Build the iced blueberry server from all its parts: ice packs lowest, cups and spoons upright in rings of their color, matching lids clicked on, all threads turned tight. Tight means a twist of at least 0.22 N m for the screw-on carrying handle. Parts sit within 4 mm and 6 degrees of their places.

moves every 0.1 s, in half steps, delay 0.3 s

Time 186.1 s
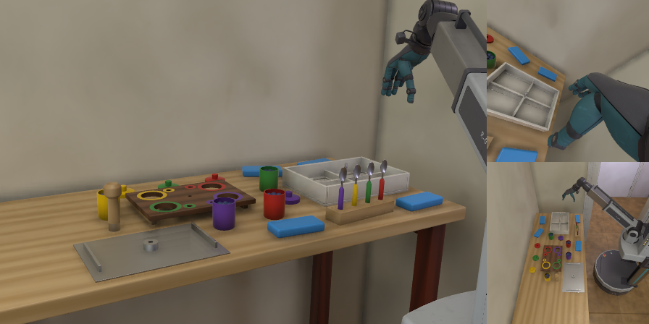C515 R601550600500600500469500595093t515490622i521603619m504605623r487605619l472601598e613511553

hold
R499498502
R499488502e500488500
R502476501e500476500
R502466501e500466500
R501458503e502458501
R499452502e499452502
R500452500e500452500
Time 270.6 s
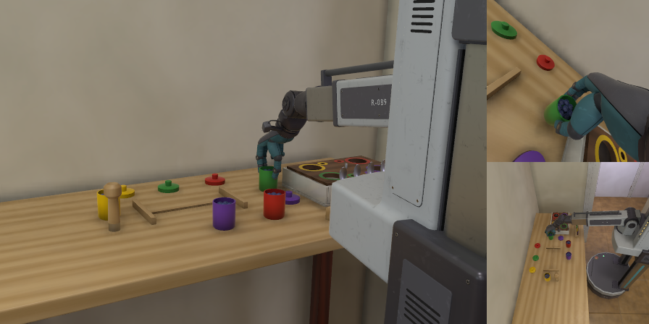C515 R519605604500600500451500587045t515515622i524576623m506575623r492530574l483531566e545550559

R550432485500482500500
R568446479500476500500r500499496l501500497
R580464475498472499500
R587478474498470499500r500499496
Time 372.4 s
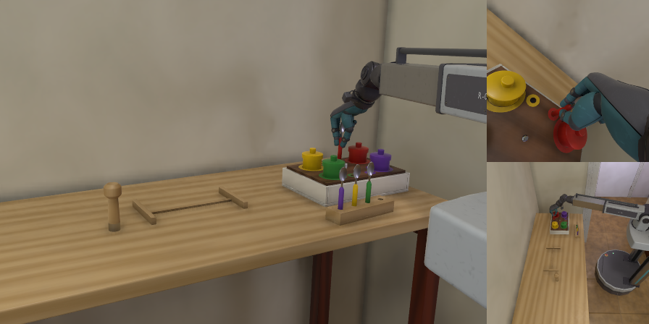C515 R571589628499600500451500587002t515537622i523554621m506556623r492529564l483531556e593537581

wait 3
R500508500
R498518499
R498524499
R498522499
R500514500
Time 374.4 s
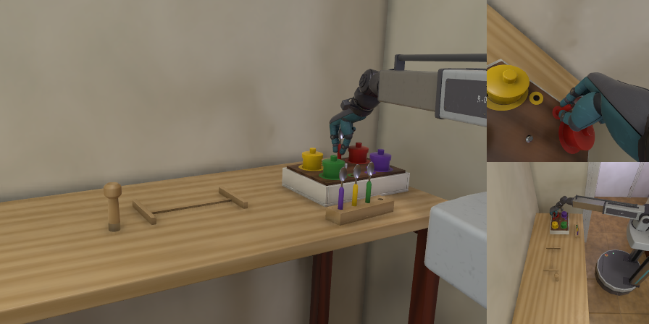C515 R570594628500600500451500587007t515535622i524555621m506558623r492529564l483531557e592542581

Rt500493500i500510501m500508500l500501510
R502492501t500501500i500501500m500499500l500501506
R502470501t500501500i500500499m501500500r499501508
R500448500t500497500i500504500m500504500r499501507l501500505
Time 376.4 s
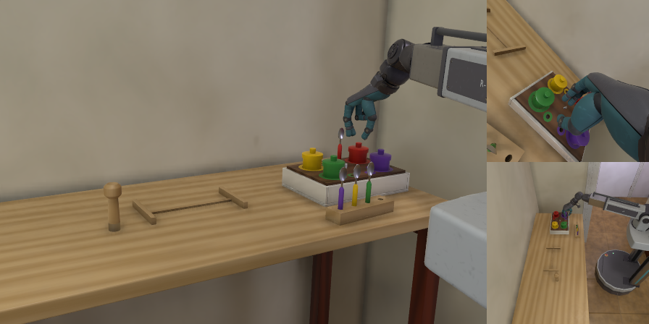C515 R575574583500600501433499575028t515526622i524569623m506569623r491531578l482532570e601525540

R508524423497488501500
R506522446498492499500
R503512474498496499500
hold
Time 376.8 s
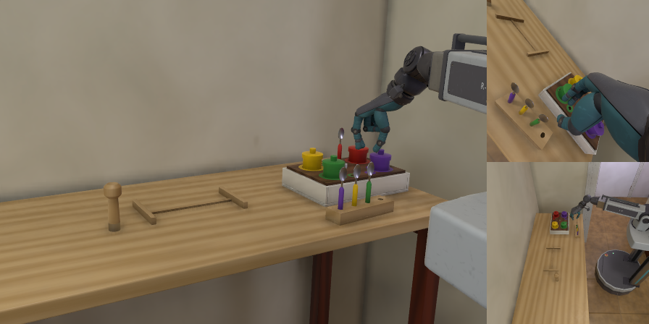C515 R577578563499600501426499567028t515526622i524569623m506569623r491531578l482532570e605528522

hold
hold
hold
hold
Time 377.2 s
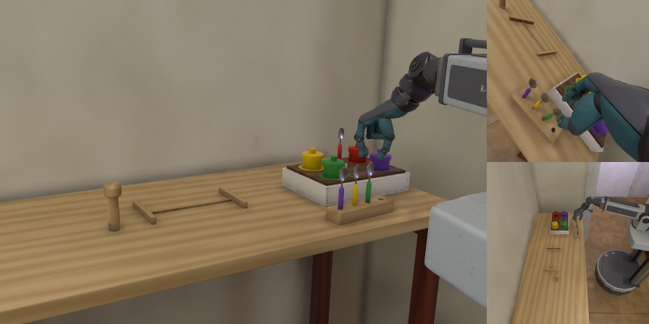C515 R577580560500600500425500566028t515526622i524569623m506569623r491531578l482532570e605529519

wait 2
R501530503
R500558504t500501500i500498500m500499500
R500572504t500505500i500494500m500496500
R501574503
R501564503t500505500i500494499m500496500
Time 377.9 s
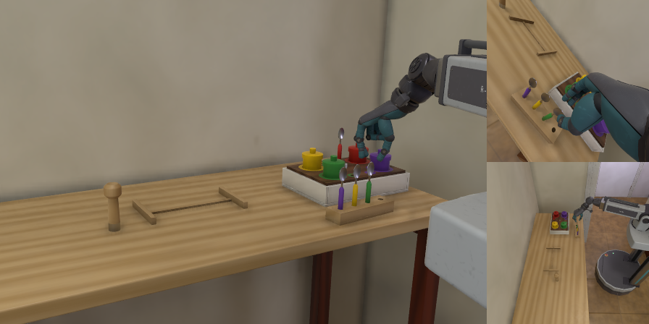C515 R577584560500600500425500566028t515526622i524569623m506569623r491531578l482532570e605534520

R499548502t500504500i500494499m500496500
R500526500t500504500m500496500
Rt500504500i500498500m500495500
Rt500504500i500498500m500495500
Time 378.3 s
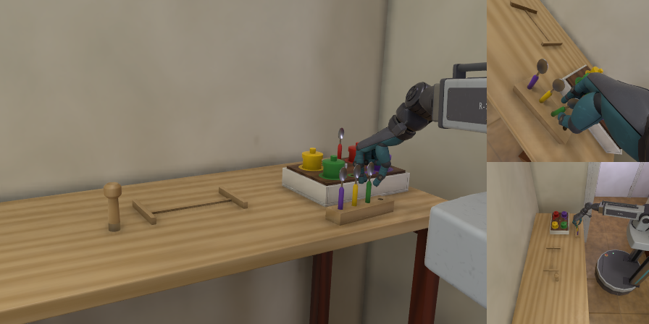C515 R577600560500600500425500566016t515532622i524561622m506564623r491531578l482532570e605545520

Rt500504500i500496499m500495500
Rt500504500m500495500
Rt499500500i500496499m500497500
Rt500501499i500501500m500499499
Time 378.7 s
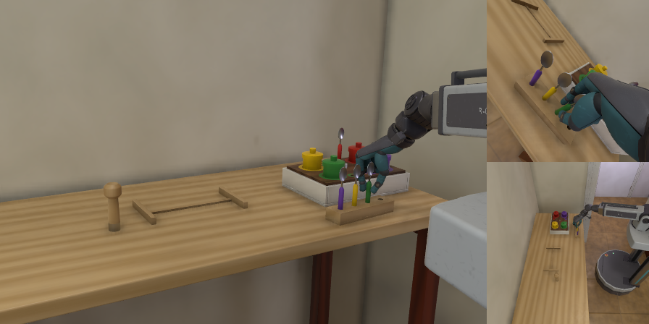C515 R577601560500600500425500566008t515536622i524559622m506559623r491531578l482532570e605546520

Rt500507498i499499500m500498499r500500499l501500500
Rt501513495i499497499m500495497r500499496l501499497
Ri499495499l502499496
Ri499494498m499493497r500499496
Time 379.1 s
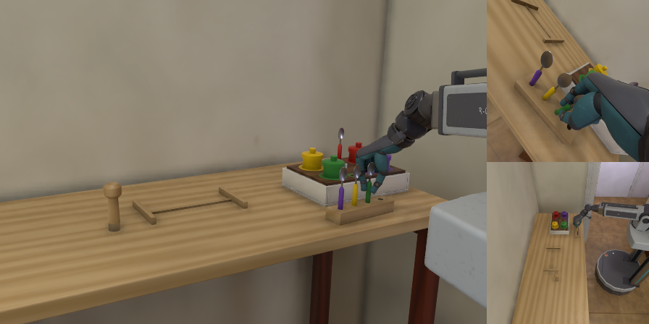C515 R577601560500600500425500566006t515535622i524556621m506557623r491531578l482532570e605546520

Rr500499496l502500496
Rr500499496l501499496
Rt501511496r500499496
Rr500499496l501499496
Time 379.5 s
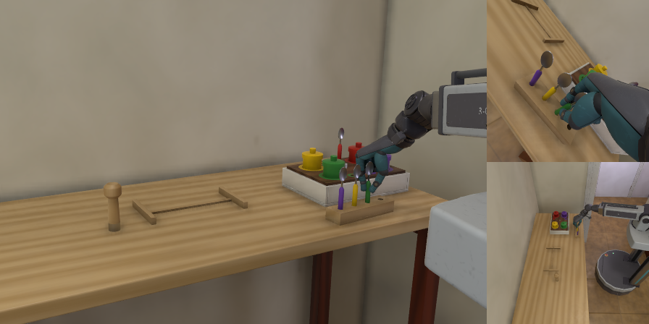C515 R577601560500600500425500566003t516538621i524556621m506557623r492530575l483531566e605546520

Rr500499496
R501498503t501512495r500499496l501500497
R501484503m500493497r500499496
R502468501
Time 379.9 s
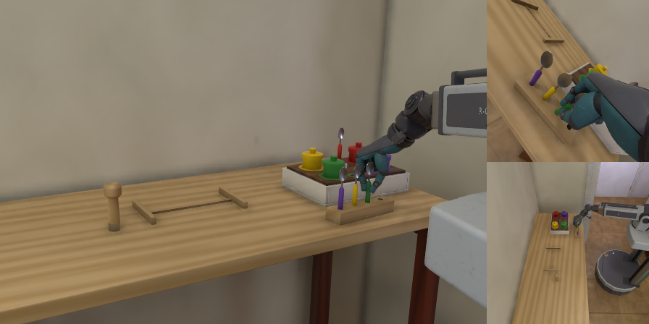C515 R577601560500600500425500566003t516538622i523555621m506557623r492529570l484530560e605546520

R500460500t500512496r500500496l500501499
R501454503
R499446513500506500500
R498444527500514500500
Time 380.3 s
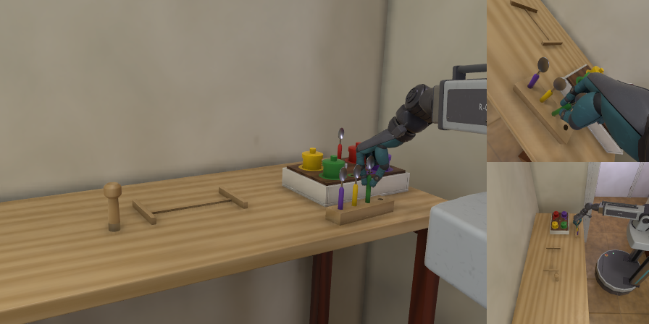C515 R577593560500600500425500566003t516538622i524556621m506557623r492528567l484530558e605541520

R494460545500524500500r500500497l500500499
R494480561499532502500
R493492568499536502500
R492496569500536500500
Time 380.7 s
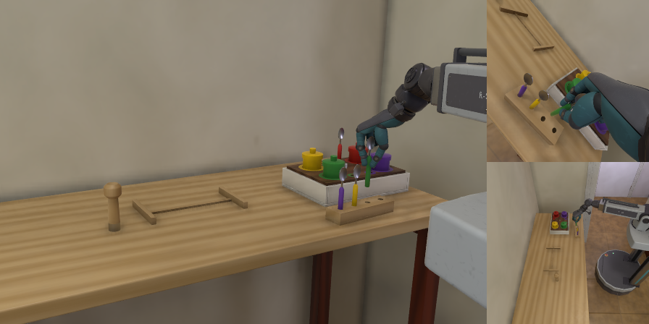C515 R577584565500600500432500573003t515538622i524556621m506557623r492528565l483531557e603532523

R492498569503536499500
R493500568503536499500
R492500565500534500500
R493500559500532500500
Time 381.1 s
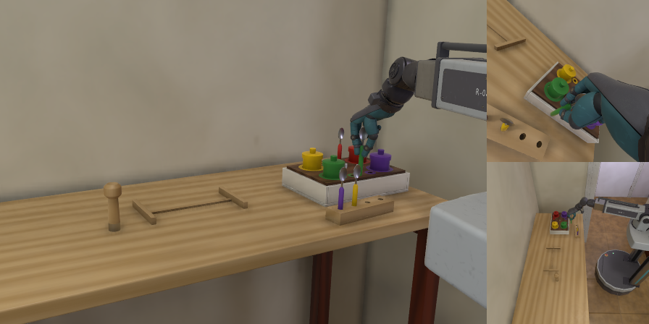C515 R575583582500600500457500590003t515538622i524556621m506557623r492528564l483531556e597531533

R498500536503520499500
R500500512
R502500501500500500500
hold
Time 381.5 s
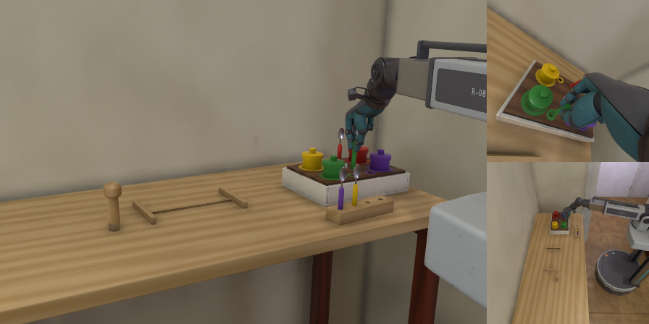C515 R573583592500600500475500597003t515538622i524556621m506557623r492528564l483531556e591531541

hold
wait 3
R503514502
R505528503
R504532505
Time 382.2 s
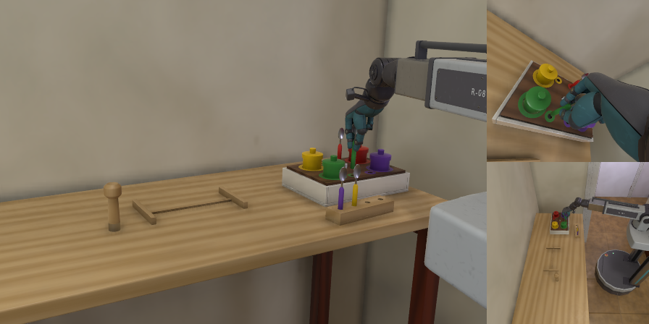C515 R574583592500600500475500597003t515538622i524556621m506557623r492528564l483531556e591531541

R502528504
R502516501
hold
hold
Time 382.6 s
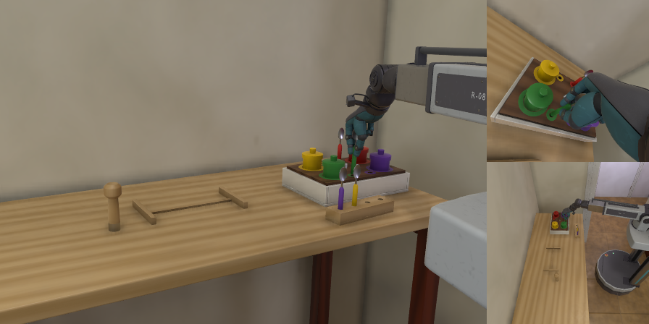C515 R574589592500600500475500597003t515538622i524556621m506557623r492528564l483531556e591537542

hold
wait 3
R500510500
R498520499
R497524501
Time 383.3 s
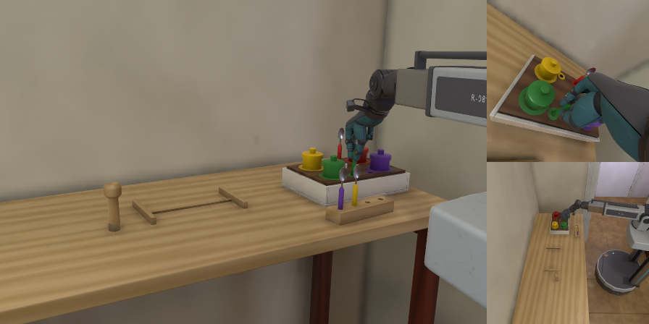C515 R574589592500600500475500597003t515538622i524556621m506557623r492528564l483531556e591537542

R499520502
R500512500t499511495
hold
hold
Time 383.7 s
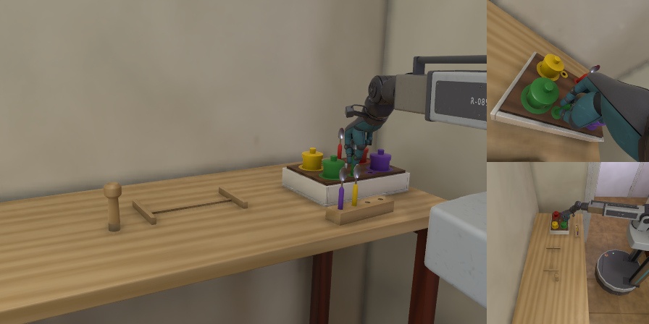C515 R574594592500600500475500597003t515538622i524556621m506557623r492528564l483531556e591541542

R501504503
Rt500508497i499496499m500494498
Rt500503499i500499500m500498499r500500499
R500502500500502500500t500499500i500501500m500501500r500499500
